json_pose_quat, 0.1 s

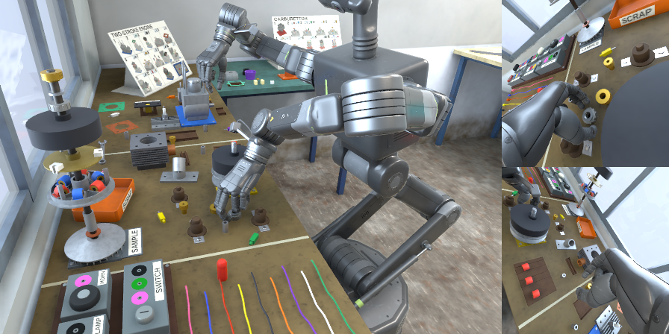R 391 -283 207, 0 0 -100, 91 42 0, 11, tips 15 28 124, 15 65 125, 6 43 74, -10 40 66, -21 39 59. L 493 98 19, 0 0 -100, -94 -34 0, 43, tips 15 -18 124, 24 -78 125, 6 -75 125, -10 -41 64, -22 -40 58. Base. Camera 779 758 555, -39 -78 -50, -90 44 1
{"right": {"position": [0.391, -0.283, 0.207], "rotation": [0.001, 0.538, 0.843, 0.001], "gripper": 0.011, "thumb": [0.015, 0.028, 0.124], "index": [0.015, 0.065, 0.125], "middle": [0.006, 0.043, 0.074], "ring": [-0.010, 0.040, 0.066], "little": [-0.021, 0.039, 0.059]}, "left": {"position": [0.493, 0.098, 0.019], "rotation": [0.001, 0.818, -0.576, -0.001], "gripper": 0.043, "thumb": [0.015, -0.018, 0.124], "index": [0.024, -0.078, 0.125], "middle": [0.006, -0.075, 0.125], "ring": [-0.010, -0.041, 0.064], "little": [-0.022, -0.040, 0.058]}, "base": [0.000, 0.000, 0.000]}

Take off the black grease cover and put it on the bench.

{"right": {"position": [0.390, -0.283, 0.207]}, "left": {"position": [0.493, 0.099, 0.041], "index": [0.024, -0.076, 0.125], "little": [-0.021, -0.039, 0.059]}}
